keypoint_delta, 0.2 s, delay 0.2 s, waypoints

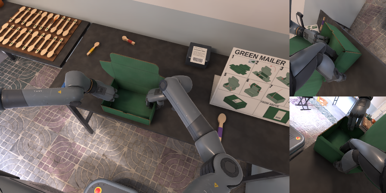R 52 847 395, 5 100 -7, -97 7 23, 3, tips 17 37 122, 24 56 122, 6 56 124, -13 54 120. L -168 826 445, 6 90 44, -95 -9 31, 33, tips 17 -7 124, 24 -55 124, 6 -59 125, -12 -33 93. Base. Camera 1659, 0 88 47, 100 0 0

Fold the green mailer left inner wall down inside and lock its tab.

R503504500496501500505500498t505529486i498480490m500494497r500495498 L501509503486500499494504497t500501500i501493500m500501499r500494509 B500500500
